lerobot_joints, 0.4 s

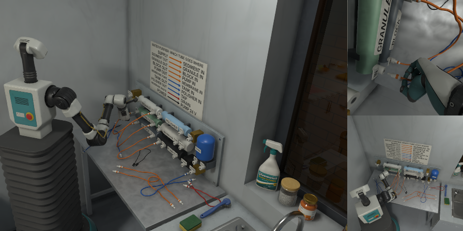R joints 17 20 109 22 -95 157, 541 -316 971, 84 34 -43, -31 -35 -88, 0, tips 18 37 106, 19 53 108, 7 45 62, -10 43 56, -22 42 51. Torso joints 397. Base. Camera -1346 -1120 1970, 87 21 -44, 26 -97 5
{"j1.pos": 16.9, "j2.pos": 19.5, "j3.pos": 109.2, "j4.pos": 22.3, "j5.pos": -94.8, "j6.pos": 157.5, "grip.pos": 0, "thumb_x.pos": 17.9, "thumb_y.pos": 36.5, "thumb_z.pos": 106.3, "index_x.pos": 19.2, "index_y.pos": 52.5, "index_z.pos": 107.9, "middle_x.pos": 6.8, "middle_y.pos": 45.2, "middle_z.pos": 62.5, "ring_x.pos": -10.5, "ring_y.pos": 42.7, "ring_z.pos": 55.9, "little_x.pos": -21.9, "little_y.pos": 41.7, "little_z.pos": 50.7, "t1.pos": 396.9, "forward.pos": 0.0, "left.pos": 0.0, "turn_left.pos": 0.0}

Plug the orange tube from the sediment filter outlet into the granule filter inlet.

{"j1.pos": 18.5, "j2.pos": 20.3, "j3.pos": 106.4, "j4.pos": 23.1, "j5.pos": -93.8, "j6.pos": 156.8, "grip.pos": 0, "thumb_x.pos": 19.0, "thumb_y.pos": 48.1, "thumb_z.pos": 99.7, "index_x.pos": 21.7, "index_y.pos": 41.7, "index_z.pos": 100.6, "middle_x.pos": 6.9, "middle_y.pos": 44.5, "middle_z.pos": 62.7, "ring_x.pos": -10.7, "ring_y.pos": 43.0, "ring_z.pos": 55.8, "little_x.pos": -21.4, "little_y.pos": 41.8, "little_z.pos": 50.6, "t1.pos": 396.9, "forward.pos": -0.1, "left.pos": -0.1, "turn_left.pos": 0.0}
